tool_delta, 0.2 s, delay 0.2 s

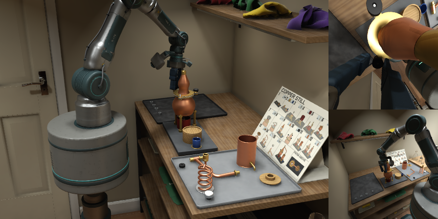R 37 596 1864, -11 98 -14, -58 -17 -79, 34. Base. Camera 825, -1 36 93, 100 2 0

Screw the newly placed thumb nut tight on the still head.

R508499500500510439500 B500500500
